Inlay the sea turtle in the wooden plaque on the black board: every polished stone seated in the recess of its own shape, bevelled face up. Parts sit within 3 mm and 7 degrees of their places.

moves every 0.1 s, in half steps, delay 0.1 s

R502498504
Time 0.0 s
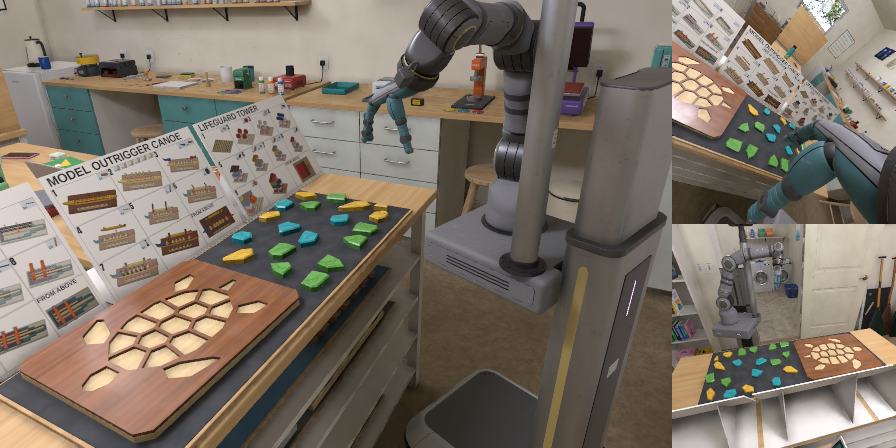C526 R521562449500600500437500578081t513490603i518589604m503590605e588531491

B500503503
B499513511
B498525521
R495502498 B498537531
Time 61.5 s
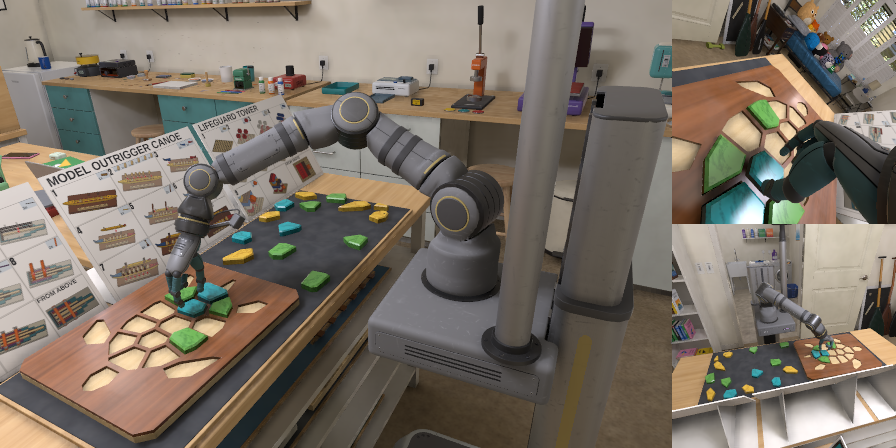C526 R428633446504600505451506413024t513514604i513565605m506536562e510561484

B501456495
B502453494
B502459495
B501473497
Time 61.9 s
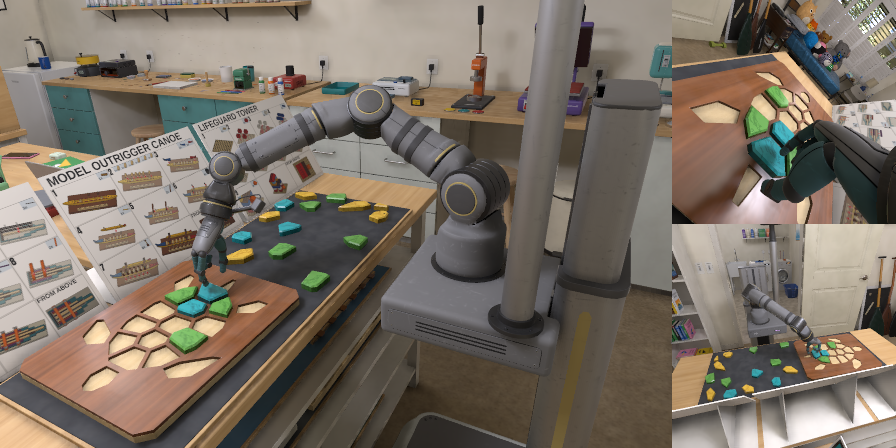C526 R436632466503600504449506414024t513514604i513565605m506536562e517561499

hold
hold
hold
hold
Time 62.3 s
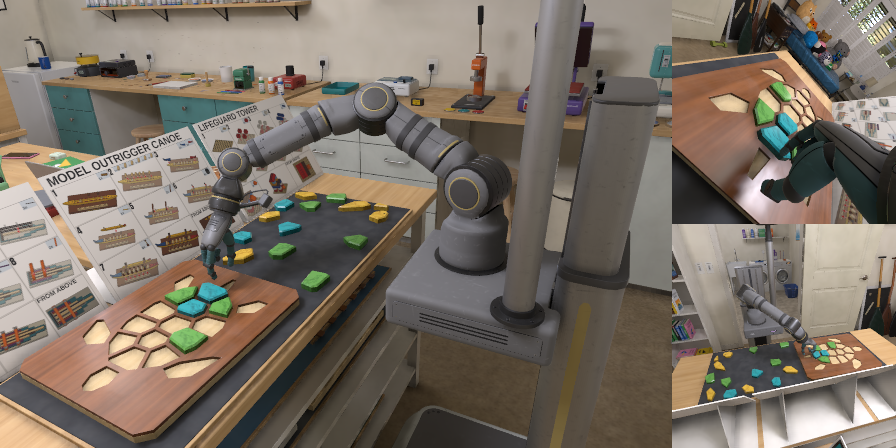C526 R438632469504600505449506414024t513514604i513565605m506536562e520561506

hold
hold
R506484519498512501500t500499500i500501500
R512470542497524503500t500494500i500506500
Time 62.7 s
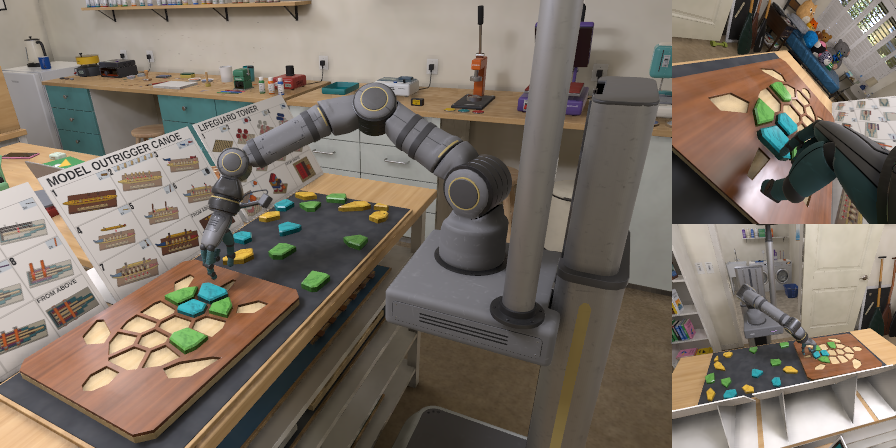C526 R438632470504600505449506414024t513514604i513565605m506536562e520561505

R523470575497544505500
R532480602495560507500
R540492629495578507500
R546498648495590504500
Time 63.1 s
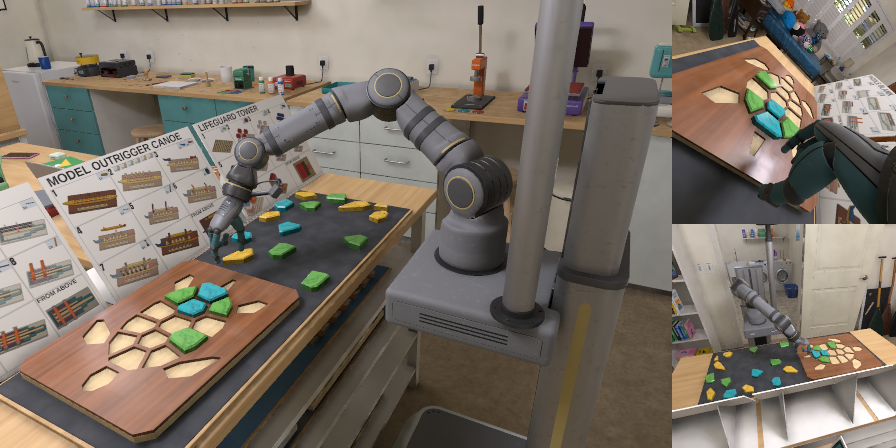C526 R441628481501600502429502429032t513509604i513570605m506536562e528555509

R551500660497596503500
R552500664498600501500
R550500665500600500500
R550498665500600500500
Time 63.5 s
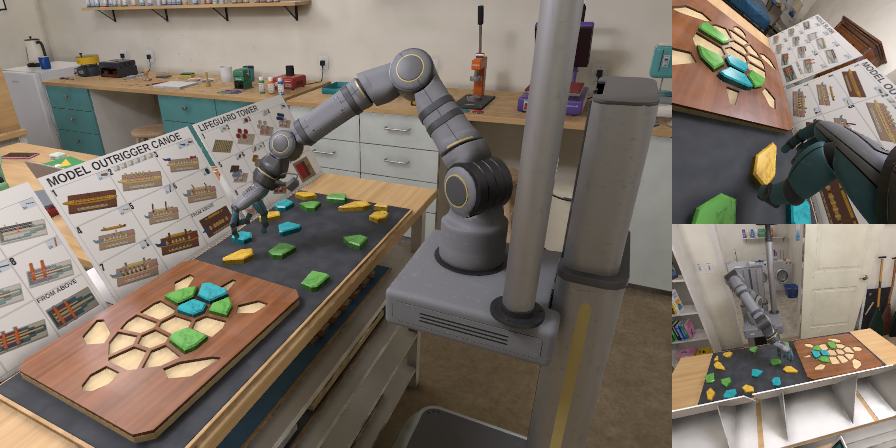C526 R449629507500600500403500475033t513508604i513571605m506536562e541545509

R550498665500600500500
R550498665501600502500
R549498664503600500500
R549496664503600500500
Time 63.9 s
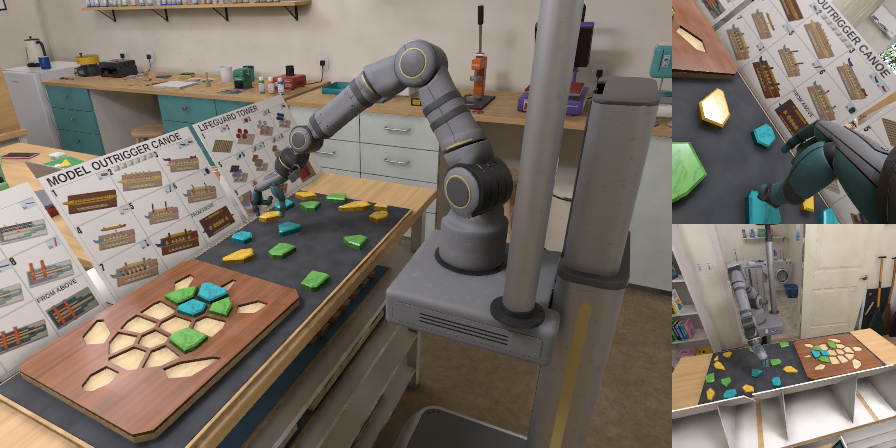C526 R457629533500600499405500531033t513508604i513571605m506536562e543540502

R549494664503600500500
R547494665503602500500
R547494665503602497500
R546498664503600497500
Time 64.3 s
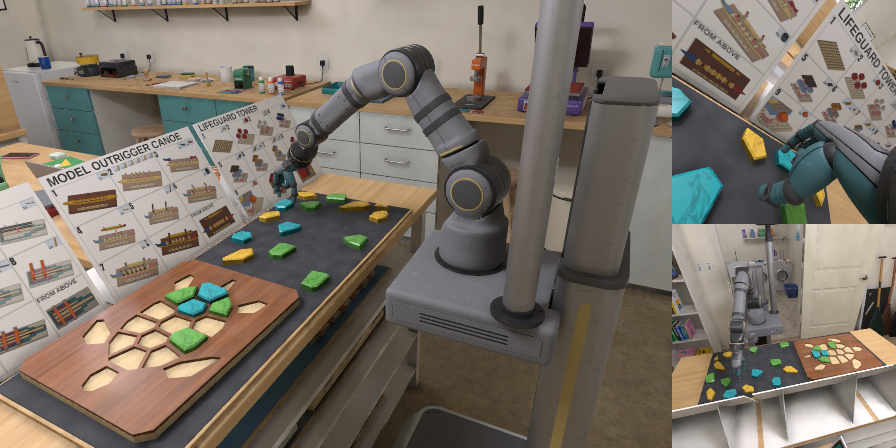C526 R466629563499600498442501581033t513508604i513571605m506536562e532543496

R543508653503594497500
R538522639504584499500
R530538609504568499500
R523546578503550497500
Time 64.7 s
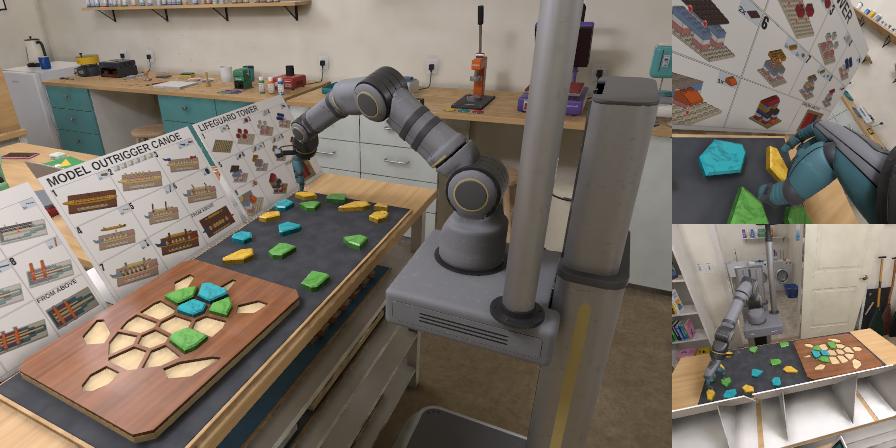C526 R472630584499600499483501598033t513508604i513571605m506536562e523552499

R514544546503530497500
R505536524
R501524510
hold
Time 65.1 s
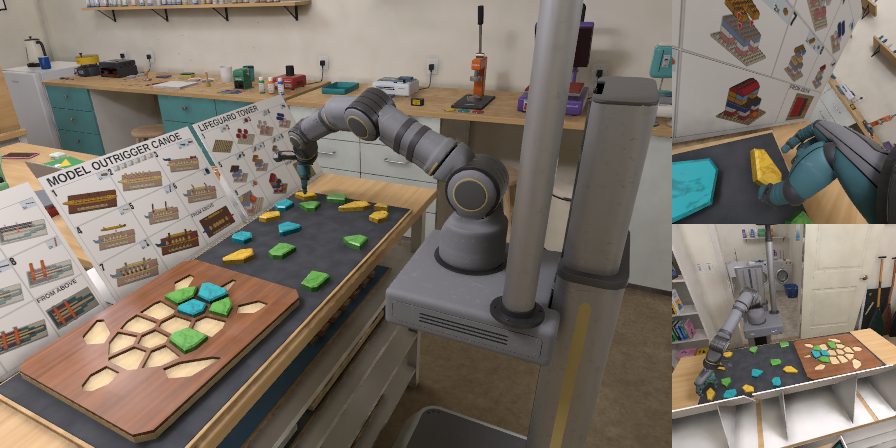C526 R475637592500600500500500600033t513508604i513571605m506536562e518563504

hold
R500502500500500500500
hold
hold
hold
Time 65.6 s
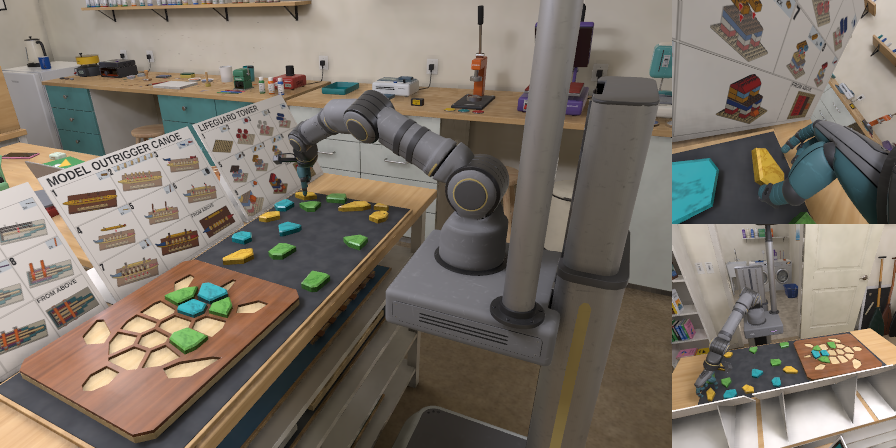C526 R474638593500600500500500600033t513508604i513571605m506536562e518565504

hold
R500500497
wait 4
R501516502t500506500i500495500
R503530500
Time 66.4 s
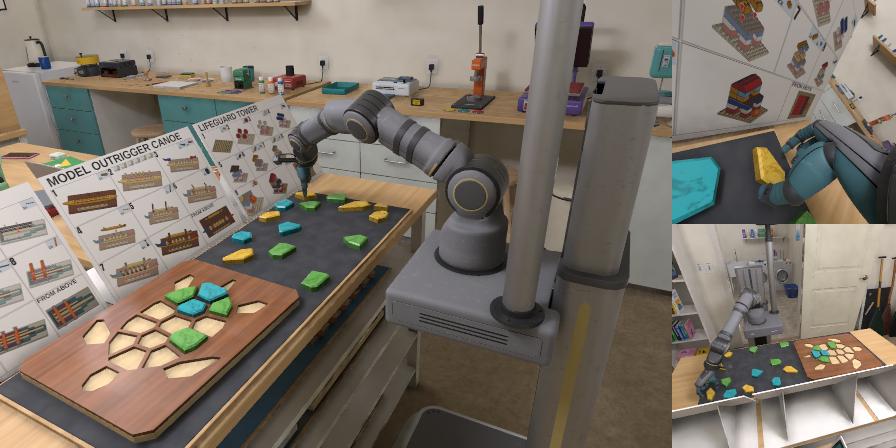C526 R474638592500600500500500600033t513508604i513571605m506536562e518565504

R503530500t500506500
Rt500504500i500495500
Rt500504500i500495500
R500500500i500495500
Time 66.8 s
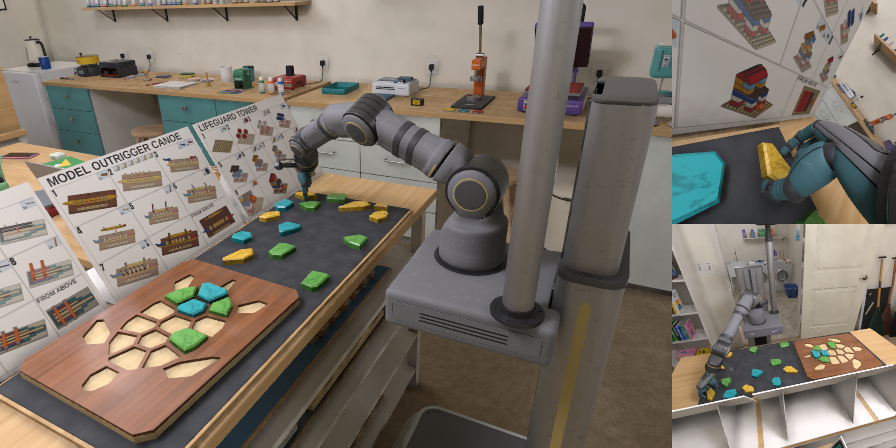C526 R475642592500600500500500600022t513515604i513564606m506536562e517566505

Rt500504500i500494500
Rt500504500i500494500
Rt499500500i500498500
Rt500505499i501494498m500500499
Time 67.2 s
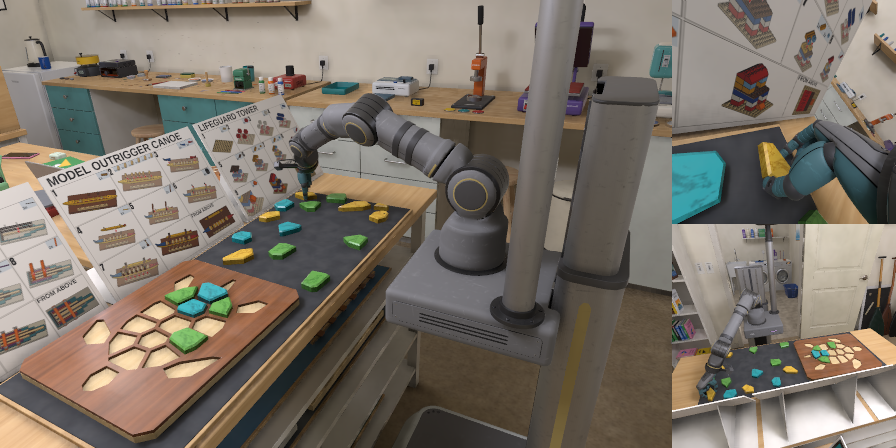C526 R475642592500600500500500600018t513517605i513560606m506536562e517566505

Rt501510498i502489497m500500497
Rt502514497i502486496
Rt501514497i501488497m500500497
Rt501514497i501487497m500500497
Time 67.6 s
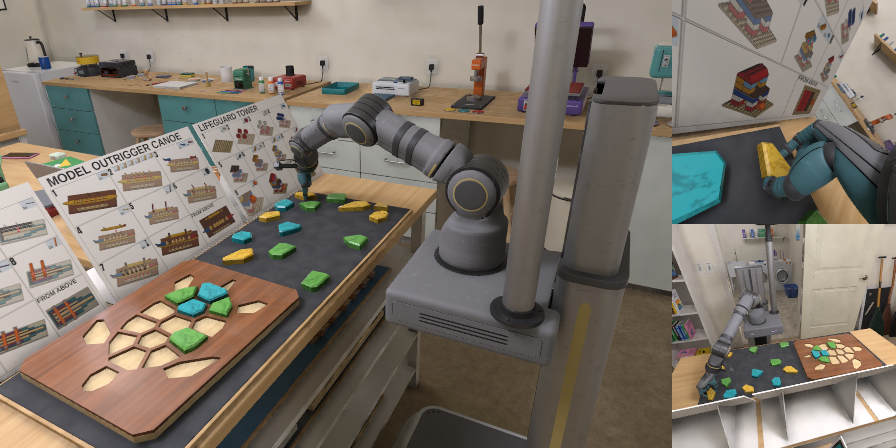C526 R475642592500600500500500600016t513518604i513558605m506536559e517567505

hold
Rm500500497
R502488499
R502470499
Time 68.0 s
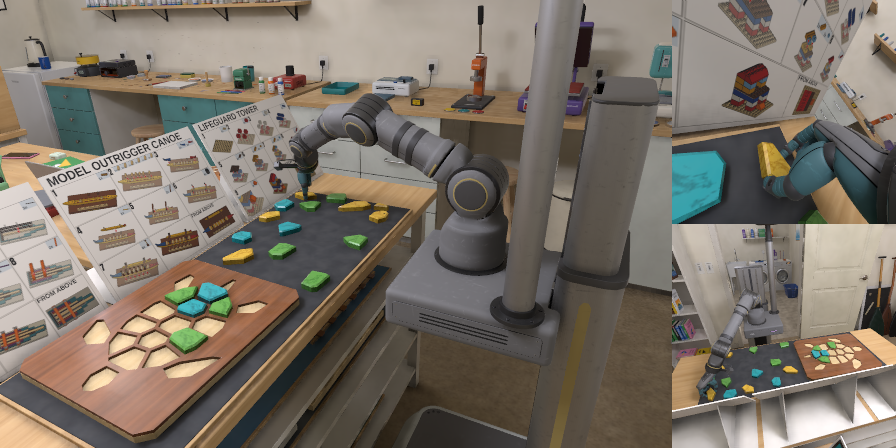C526 R475642592500600500500500600016t513518604i513558605m506536556e517567505

R504452486500506500500m500500498
R505440466500516500500
R508442435500530500500
R510450401500544500500m500501499
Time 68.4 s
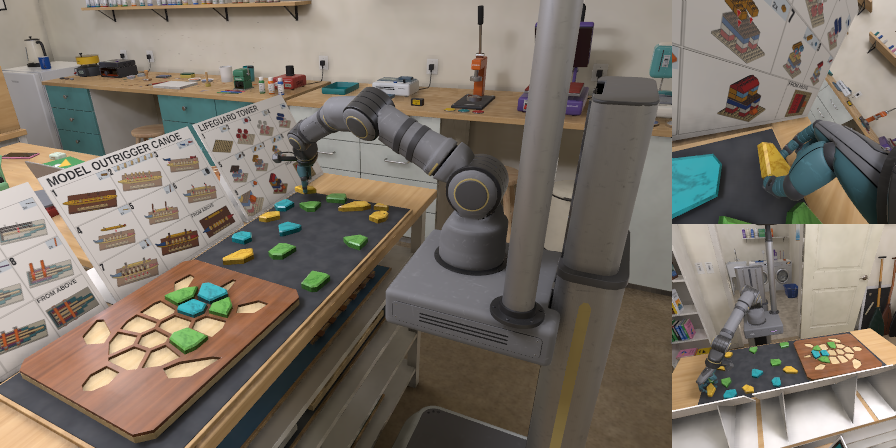C526 R475634588500600500507500600016t513518604i513558605m506536554e517561499

R514476375500556500500
R518508358500564500500
R518534368499560498500
R515548392500550497500
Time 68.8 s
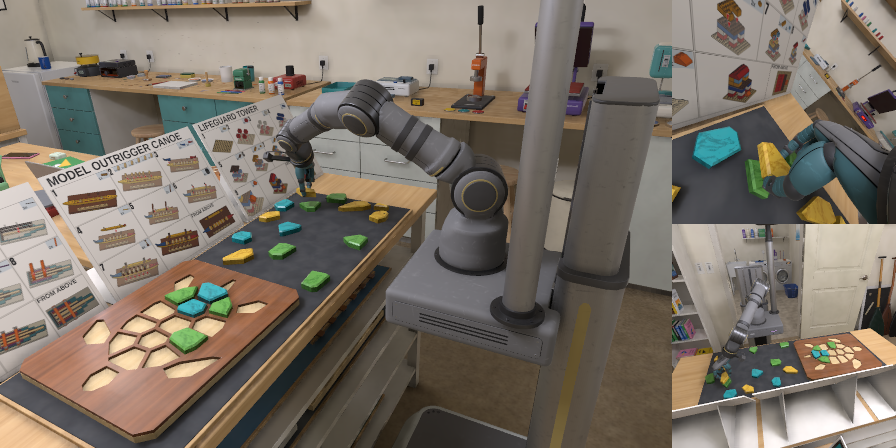C526 R477632570499600500534500594017t513518604i513558605m506537553e515556487

R511548427500534497500
R507542459500520497500
R504532480
R502522493
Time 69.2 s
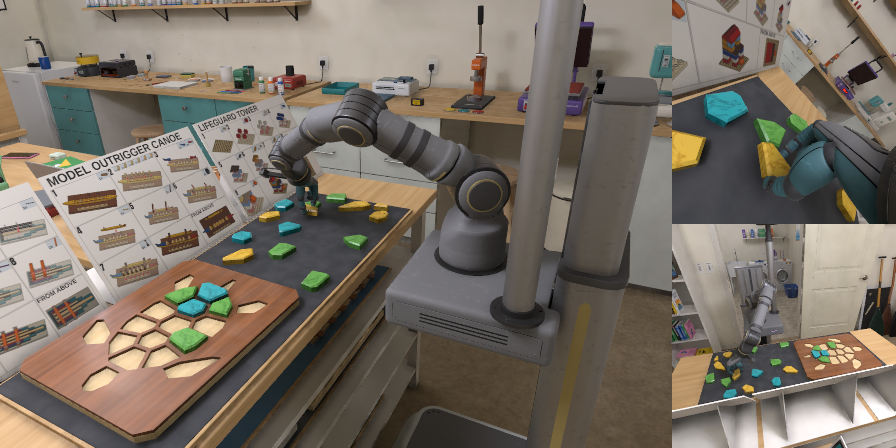C526 R479640558500600501551499586017t513518604i513558605m506537553e511559478

R500514497
hold
hold
hold
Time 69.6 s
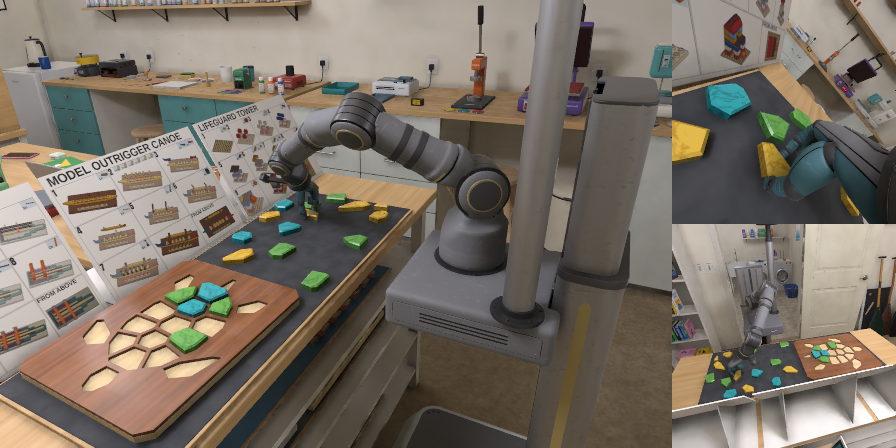C526 R479642557500600500552499586017t513518604i513558605m506537553e510560478

hold
Rt500507499i501493499
R501498502t500499500i500499500
R501496502i500501500
R501490502t500499500i500501500
R500476500t500498500i500502500
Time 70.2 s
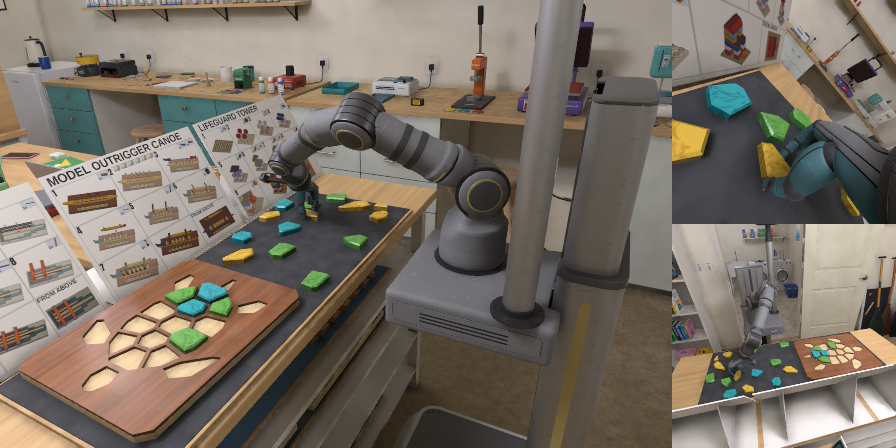C526 R479642557500600500552500586019t513516604i512559606m506537553e511560478

R498458494500498500500t500497500i500503500
R491446481498488501500t500496500i500505500m500499503
R481440463498474501500t500498500m500499506
R468444435500454500500m500499506
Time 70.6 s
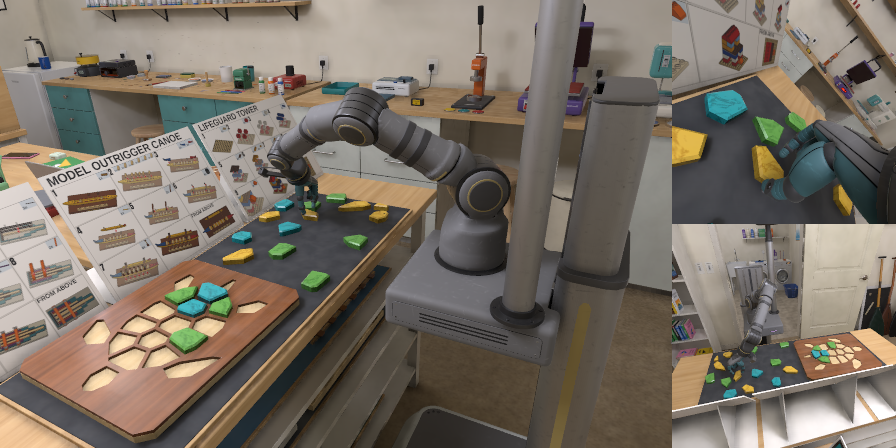C526 R478636556500600500549500587024t513513604i512564606m506537555e514555475

R454454407500438500500m499500505
R442470381500420500500m499501504
R432486363500410500500
R429496353500402500500
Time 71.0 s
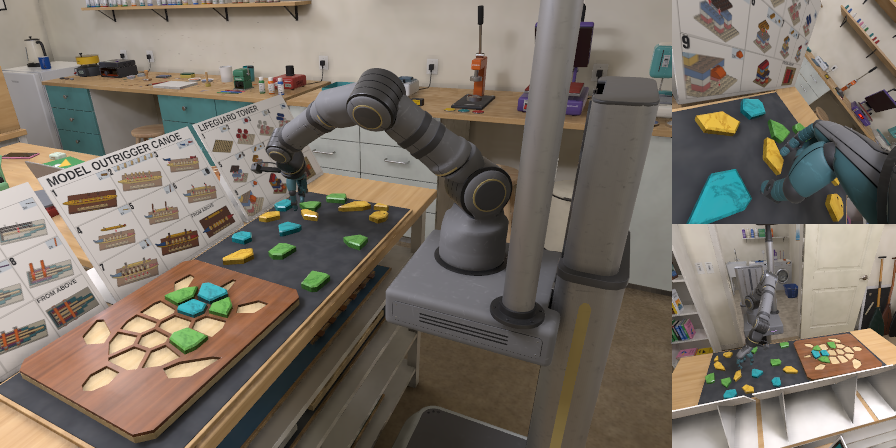C526 R472629543500600500522500598025t513513604i512565606m505536561e520548468

R426500347499398498500
R426500347499398498500
R426500347497398500500
R426500347498398501500
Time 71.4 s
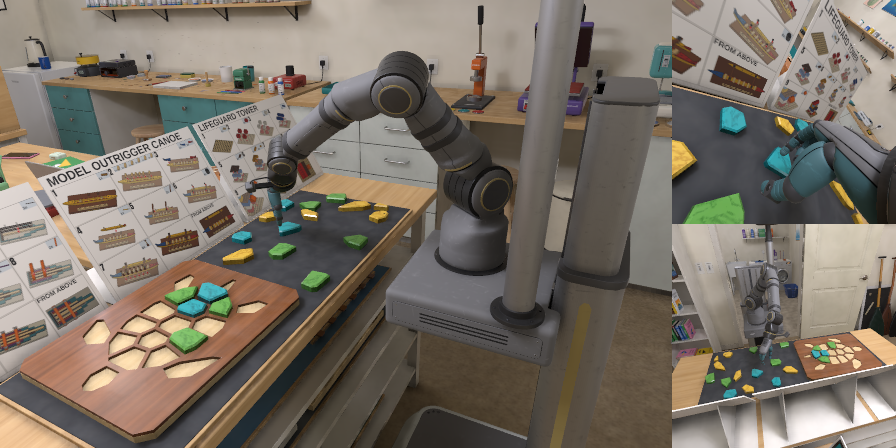C526 R460629519500600500467500594026t513513604i513565606m505537562e529541461

R426498347498398501500
R425498348498396501500
R425498351498398501500
R428498359498404501500
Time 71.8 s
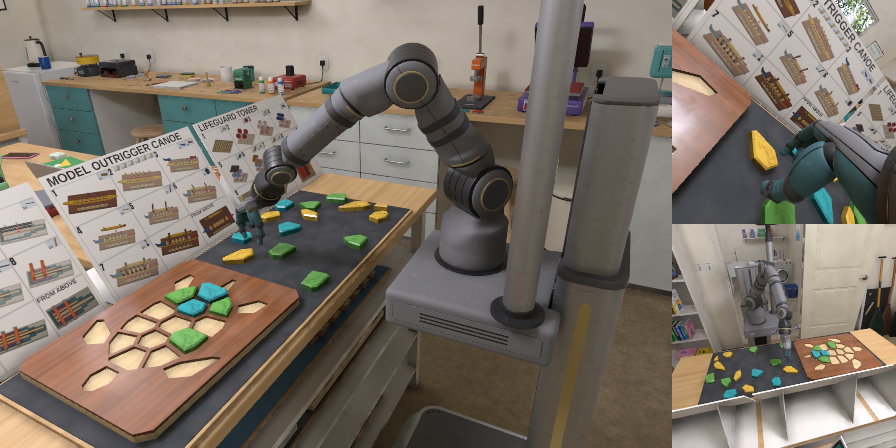C526 R448629494501600500421500561026t513513604i513565606m505537562e532538462

R434498372498412501500
R449504398498430501500
R461512428497450503500
R476520457496470501500
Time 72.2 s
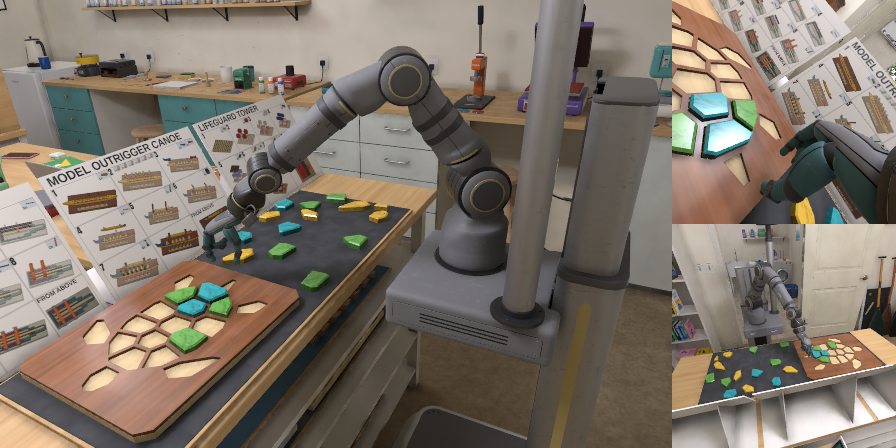C526 R437629471500600501401500511026t513513604i513565606m505537562e528540471

R487524479
R495518494497494500500
hold
hold
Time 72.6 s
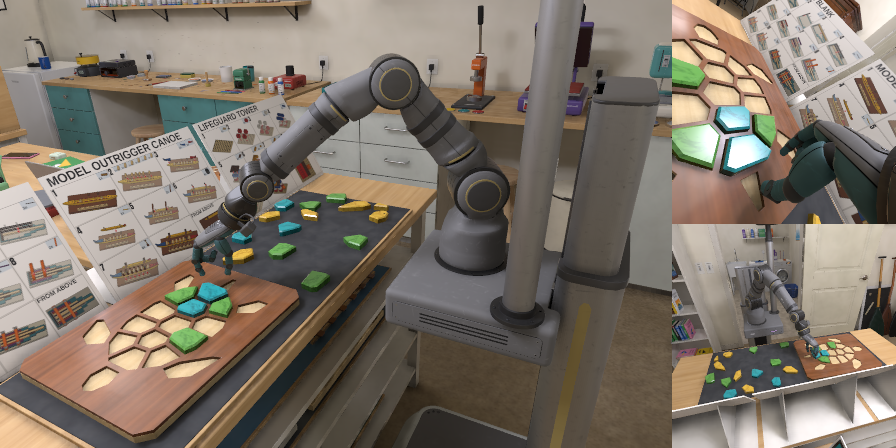C526 R434632467500600500400500502026t513513604i513565606m505537562e526542473

hold
R501500502
hold
R501504502
R501514502
R503518497
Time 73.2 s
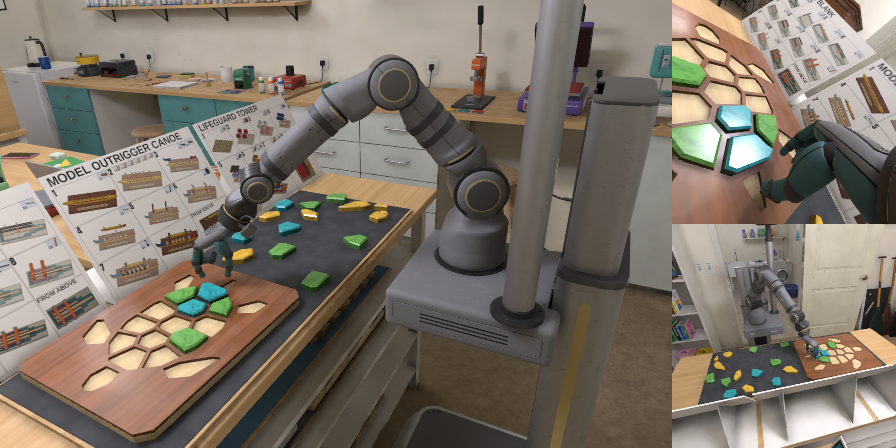C526 R434633467500600500400500502026t513513604i513565606m505537562e525542473

R502514493
R502506490
R502502487
R502498490
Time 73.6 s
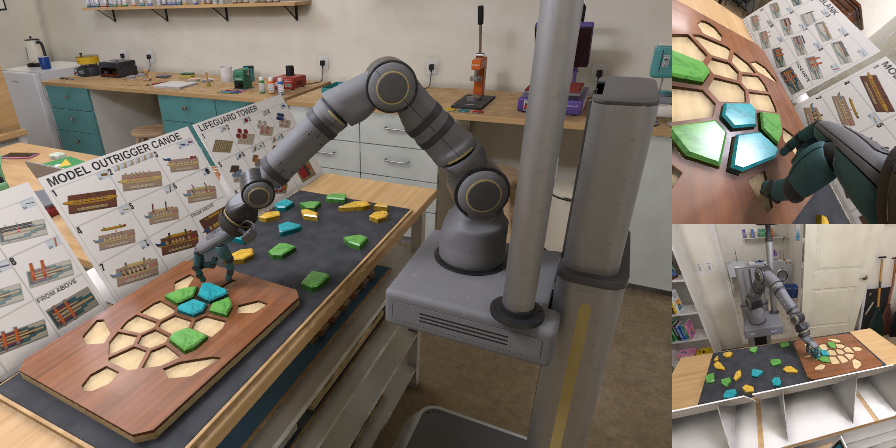C526 R435635466500600500400500502026t513513604i513565606m505537562e524543472

R502494496
R501484502
R500470506
R501466507
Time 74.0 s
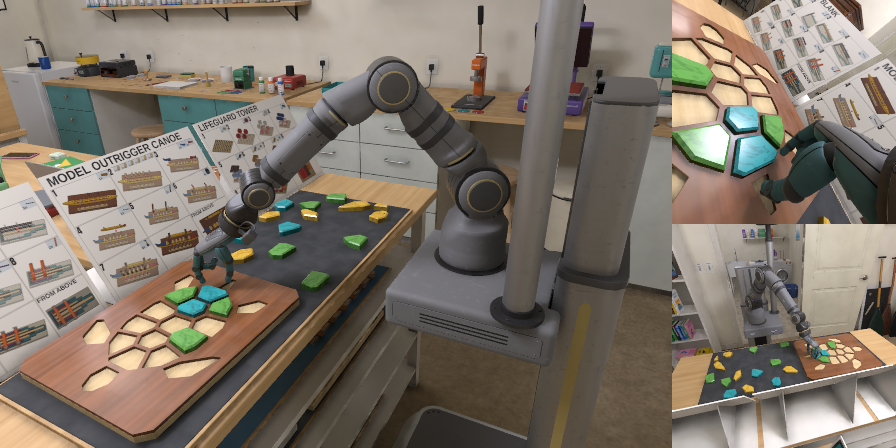C526 R435635464500600500400500502026t513513604i513566606m505537562e525542471

hold
hold
hold
hold
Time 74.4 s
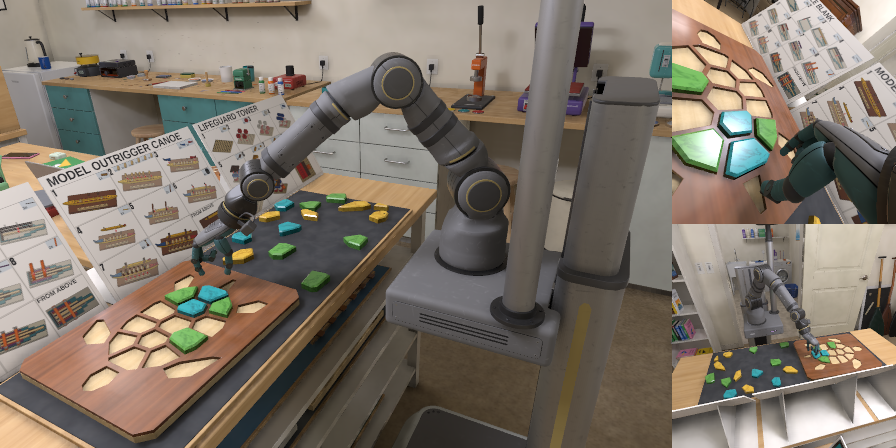C526 R435631465500600500400500502026t513513604i513566606m505537562e527541472

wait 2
R509490519500494500500t500495500i500505500
R518482540500486500500
R534484573500476500500
R545490598500468500500
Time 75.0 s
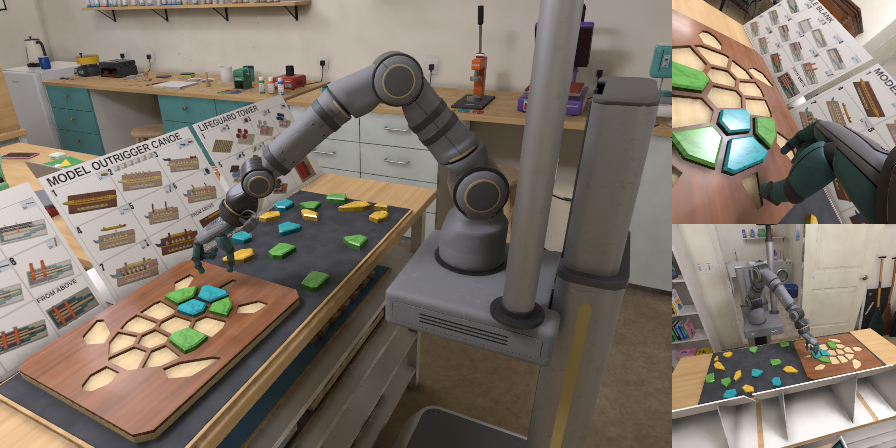C526 R436630467500600500400500499031t512510605i512569606m505537562e528540475

R557496625500460500500
R566496641500454500500
R571494653498450501500
R575494657498448501500
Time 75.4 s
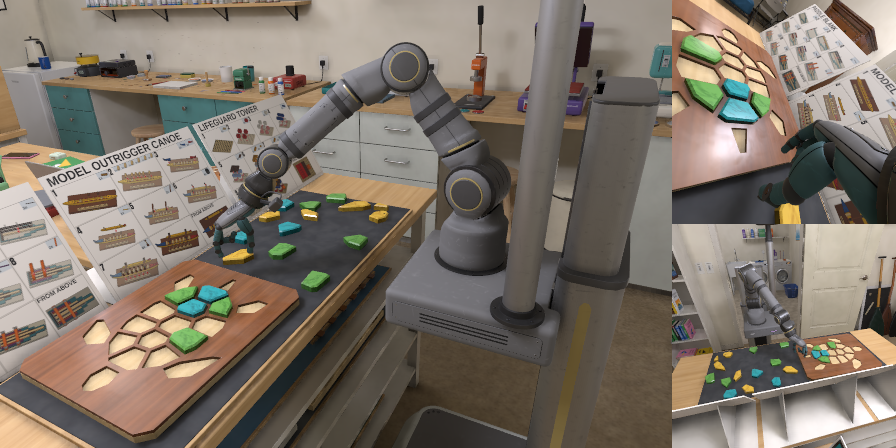C526 R444629485501600501402501479033t512508604i512570606m505537562e535540495

R575494660498448501500
R575496660498448501500e569562602
R575498660498448501500
R576498659497446500500
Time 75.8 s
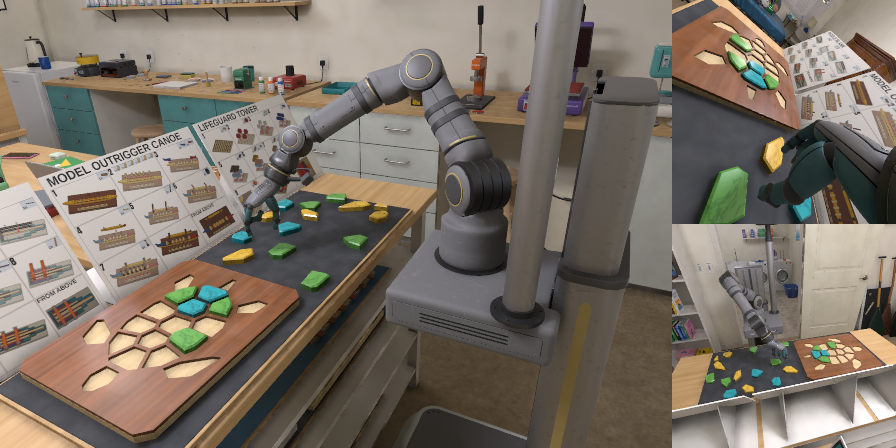C526 R456628510500600501412500452033t512508604i512570606m505537562e548548516

R576500659499446498500
R578504657499448498500
R574516650499452498500
R567528635499456498500
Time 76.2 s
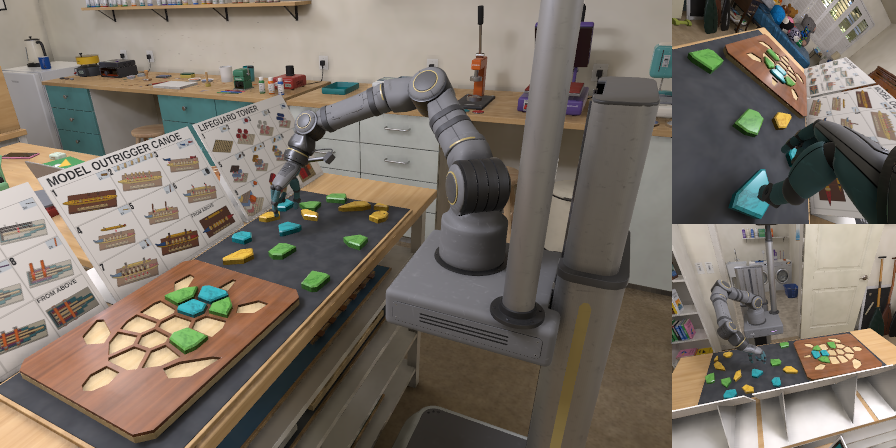C526 R468628535499600500430500429033t512508604i512570606m505537562e553559527

R553542607500464497500
R540548577502474499500
R524546546502484499500
R511538522
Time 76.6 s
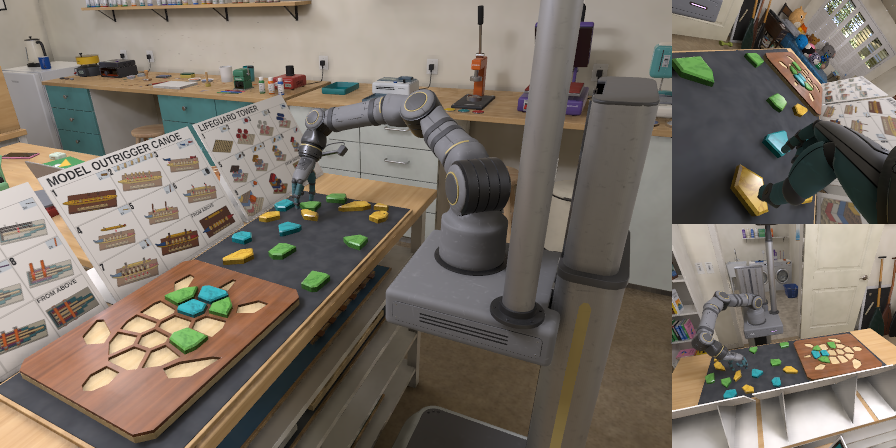C526 R477633554499600499447499415033t512508604i512570606m505537562e550572531

R504524507
hold
hold
hold
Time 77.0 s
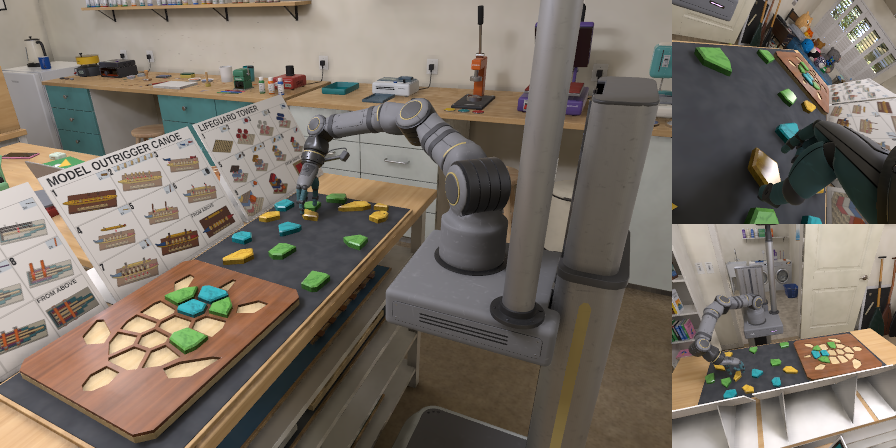C526 R479638557499600500450499414033t512508604i512570606m505537562e548576532

R500500500
hold
R500510500t500506500i500496500
R500526500500498497500
R500532500t500506500i500496500
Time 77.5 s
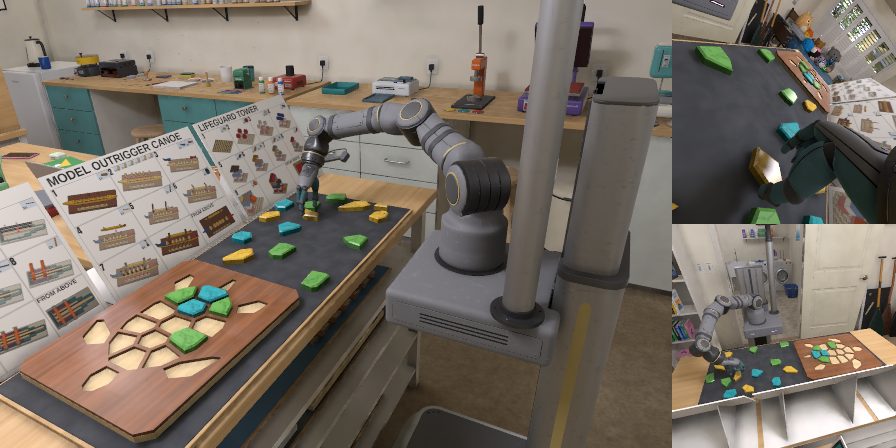C526 R479639557500600500450500414028t512512605i513568606m505537562e548577532

Rt500504500i500495500
Rt500504500i500495500
Rt500504500i500494500
Rt500504500i500494500
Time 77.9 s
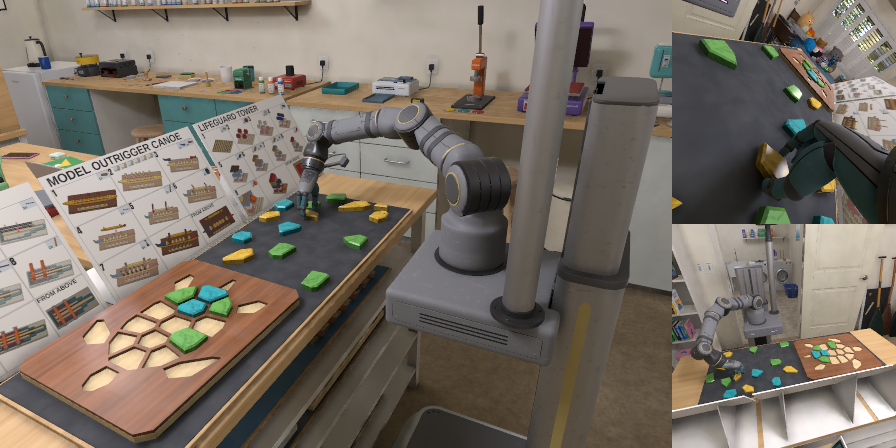C526 R479642557501600500450500413021t513516605i513563606m505537562e547578532

Rt500504500i500493500
Rt500500499i500497500
Rt501505499i501493498m500500499
Rt501511498i502488497m500500497
Rt501515497i502486496
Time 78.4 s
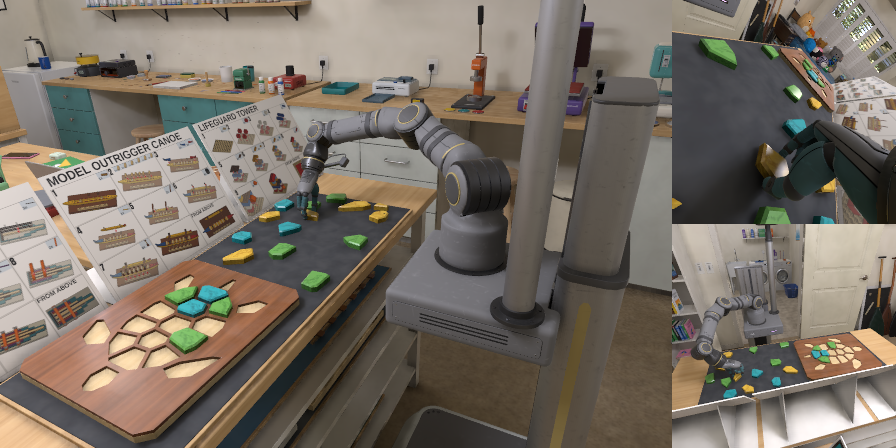C526 R479642557501600500450500413018t513517604i513559606m505537562e547578532

Ri501488497m500500497
Rt501515497i501487497m500500497
hold
Ri501486496m500500497
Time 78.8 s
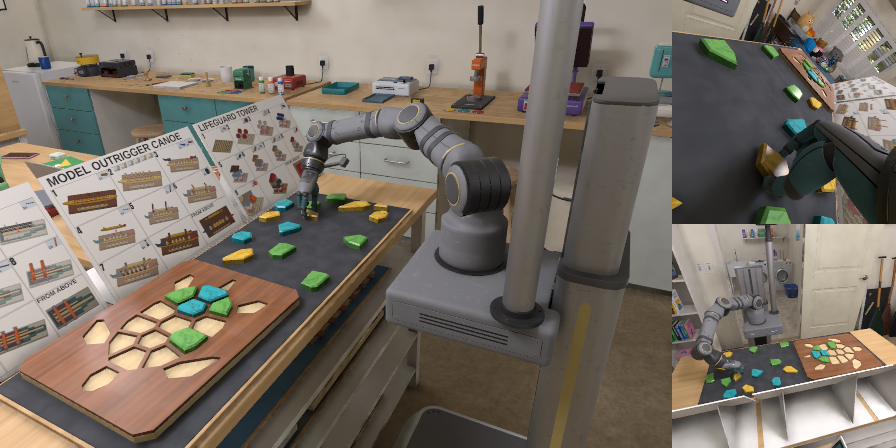C526 R479642557501600500450500413016t513519604i513558606m505537558e547578532

R500496500
R499480498
R498460494500502500500m500500498
R486444481500506500500
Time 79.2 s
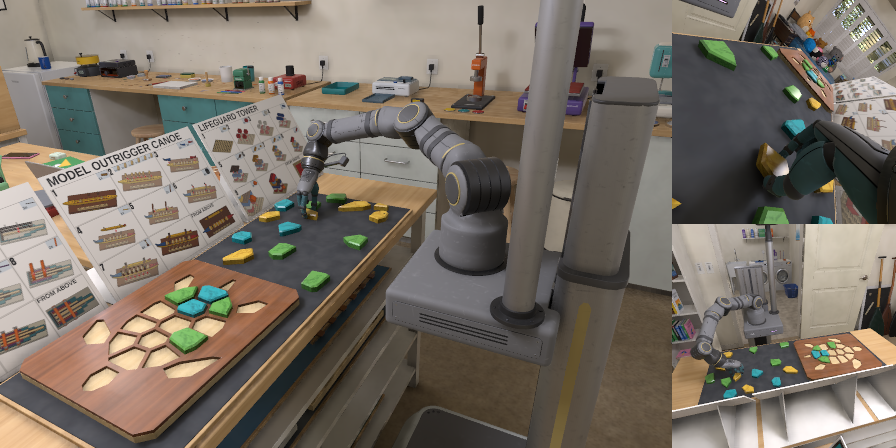C526 R478641557501600500450500413016t513519605i512558605m505537555e547578532

R473438463500512500500
R452442435500520500500m500501499
R434450411498530501500
R418464386498538501500
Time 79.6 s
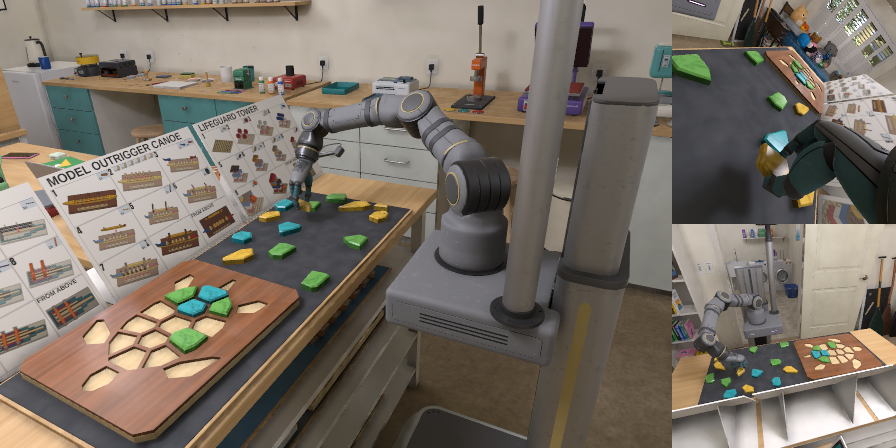C526 R473632550501600500444501417017t513519605i512558605m505538553e548571531

R405480368498544501500e492442470
R397490356500546500500
R393496352501548502500
R392498353501548502500
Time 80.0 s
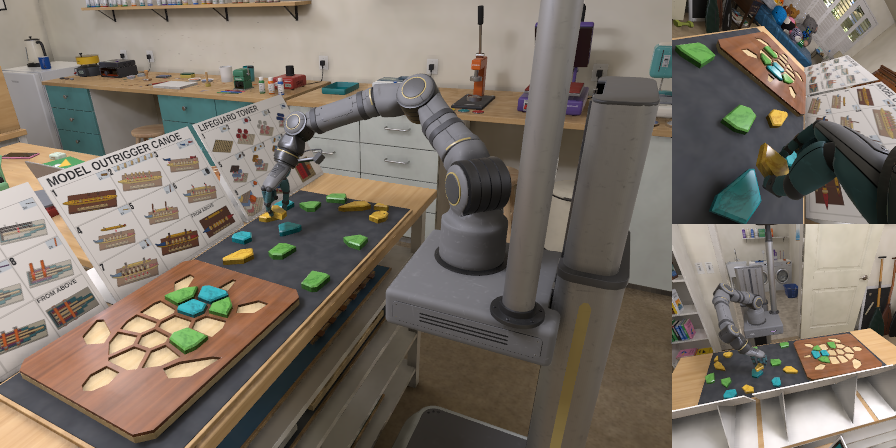C526 R458628530501600500426501433017t513519605i512558605m505538553e547561526

R392498353500550503500
R392500353500550503500
R390498351500550503500
R390498351500548503500
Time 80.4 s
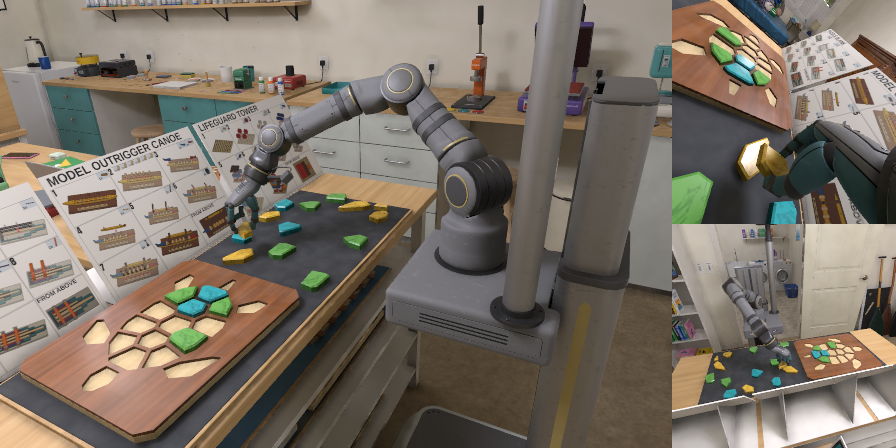C526 R439629503501600500409501458017t513519605i512558605m505538553e533553511

R392496353500548503500
R398496361500546503500
R406498373500542503500
R424510397501534504500t500514496
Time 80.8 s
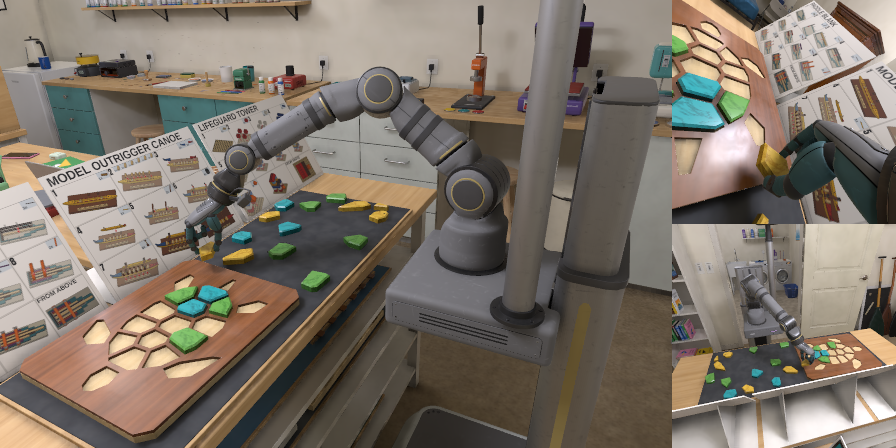C526 R424629483502600499402501480017t513519605i512558605m505538553e522551496

R445524424503524503500
R466532455503514503500
R483530477501508502500
R493520492
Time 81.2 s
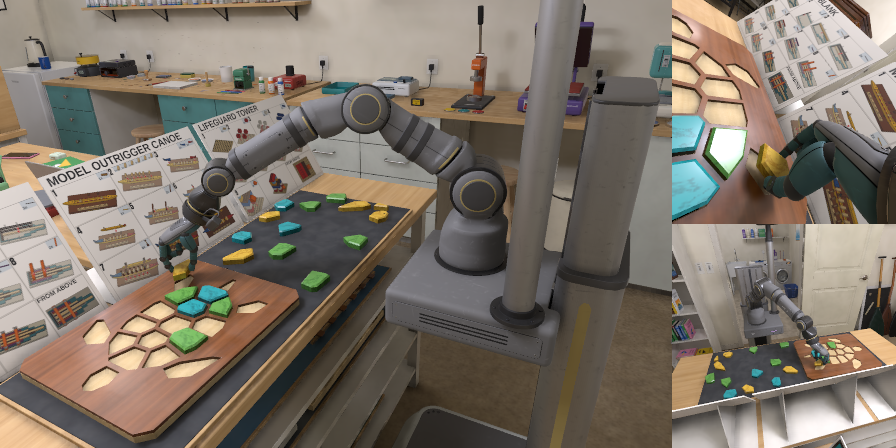C526 R415633471501600500400500493017t512519604i512558605m505538553e514555482

hold
hold
hold
hold
R501508502500498500500
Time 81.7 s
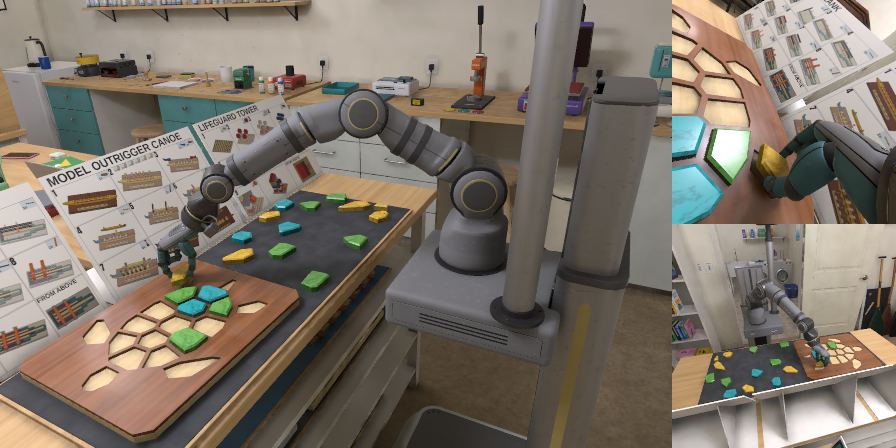C526 R415635470500600500400500494017t512518604i512558605m505538553e513557480

R501516502
R501520502
R500514503500498500500
R500508500500496500500
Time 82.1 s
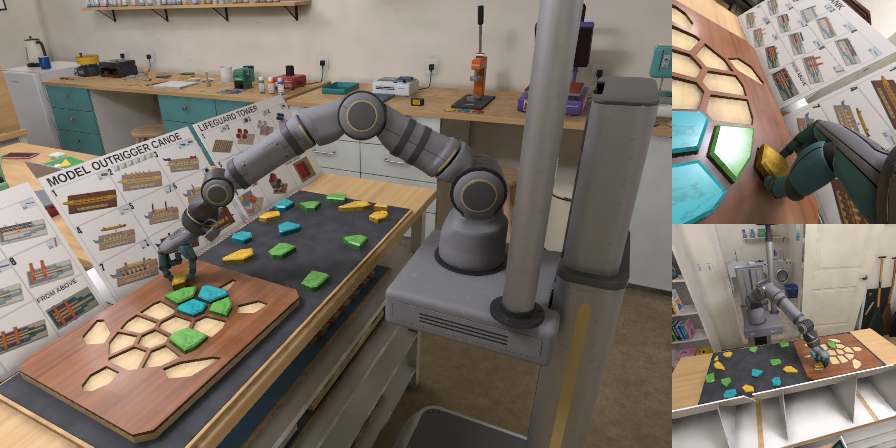C526 R415637471500600500400500493017t512518604i512558605m505538553e512558480

R502504499
R503502500500500500500
R505500503500504500500
R503498503
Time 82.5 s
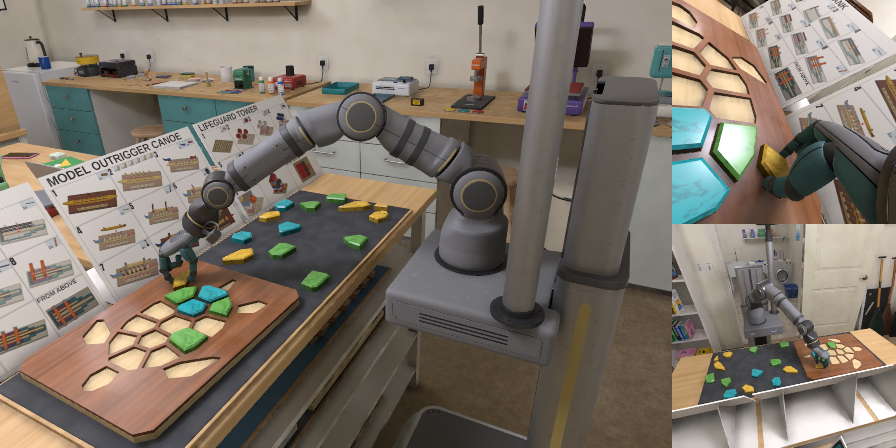C526 R415638470500600500400500493017t512518604i512558605m505538553e512558480

R500498503
R498500501500498500500
hold
hold
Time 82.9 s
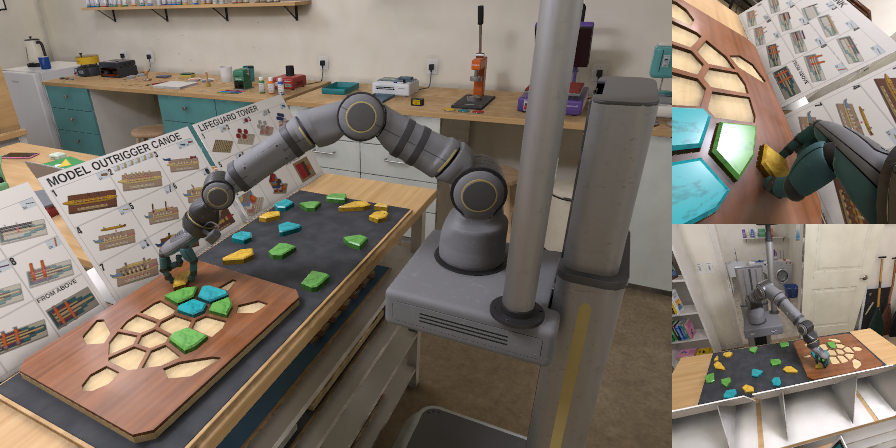C526 R415638471500600500400500493017t512518604i512558605m505538553e512558480

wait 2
R501498502t500507499i501493499
Rt500501500i500499500
R501496502t500499500i500501500
R501490502t500499500i500501500
R501474502500502500500t500498500i500502500
